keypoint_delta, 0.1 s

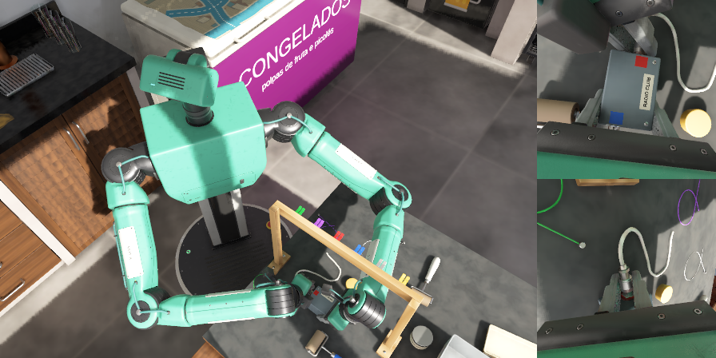R 49 1215 489, 39 80 45, 52 -59 62, 17. L 105 1221 432, -39 86 32, 65 0 76, 60. Base. Camera 2047, -5 80 60, 100 6 0

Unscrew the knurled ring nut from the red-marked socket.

R527481532452523445439557429 L500500501494502490507502504 B500500500
